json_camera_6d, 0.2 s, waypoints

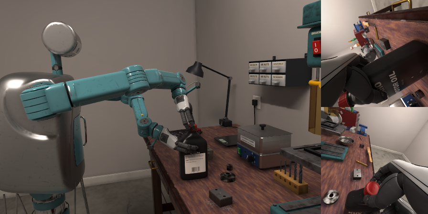R 131 79 977, 38 92 6, -26 17 -95, 33, tips 15 22 124, 21 69 125, 4 70 125. L 129 168 990, 94 26 21, -18 -14 97, 49, tips 15 -13 125, 20 -77 125, 3 -78 125. Camera 462, -6 -99 -16
{"right": {"position": [0.131, 0.079, 0.977], "rotation": [0.887, -0.346, -0.305, -0.261, 0.168, -0.951], "gripper": 0.033, "thumb": [0.015, 0.022, 0.124], "index": [0.021, 0.069, 0.125], "middle": [0.004, 0.070, 0.125]}, "left": {"position": [0.129, 0.168, 0.990], "rotation": [-0.281, 0.955, 0.090, -0.177, -0.144, 0.974], "gripper": 0.049, "thumb": [0.015, -0.013, 0.125], "index": [0.020, -0.077, 0.125], "middle": [0.003, -0.078, 0.125]}}

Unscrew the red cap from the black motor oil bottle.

{"right": {"position": [0.131, 0.078, 0.979], "rotation": [0.887, -0.346, -0.306, -0.262, 0.169, -0.950], "gripper": 0.036, "thumb": [0.015, 0.020, 0.124], "index": [0.021, 0.071, 0.125], "middle": [0.004, 0.072, 0.125]}, "left": {"position": [0.130, 0.168, 0.991], "rotation": [-0.286, 0.954, 0.096, -0.176, -0.151, 0.973], "gripper": 0.035, "thumb": [0.019, -0.057, 0.110], "index": [0.020, -0.046, 0.116], "middle": [0.004, -0.060, 0.120]}}
